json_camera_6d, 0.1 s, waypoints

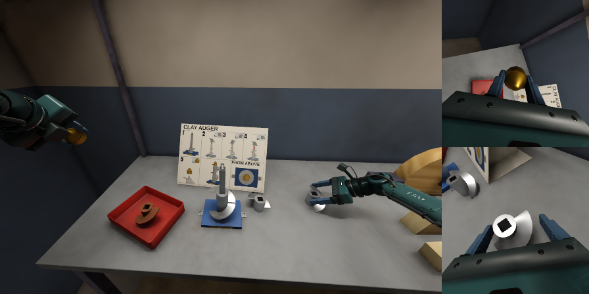R 401 198 632, -65 35 67, 53 -43 74, 96. L -401 -30 402, -22 22 95, 57 -76 31, 40. Base. Camera 1410, 0 -87 -50
{"right": {"position": [0.401, 0.198, 0.632], "rotation": [-0.545, -0.833, -0.091, 0.526, -0.425, 0.736], "gripper": 0.096}, "left": {"position": [-0.401, -0.030, 0.402], "rotation": [-0.790, -0.612, -0.041, 0.574, -0.760, 0.306], "gripper": 0.040}, "base": [0.000, 0.000, 0.000]}

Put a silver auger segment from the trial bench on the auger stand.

{"right": {"position": [0.401, 0.198, 0.632], "rotation": [-0.539, -0.836, -0.099, 0.530, -0.428, 0.733], "gripper": 0.058}, "left": {"position": [-0.402, -0.030, 0.402], "rotation": [-0.789, -0.613, -0.042, 0.574, -0.760, 0.305], "gripper": 0.029}, "base": [0.000, 0.000, 0.000]}
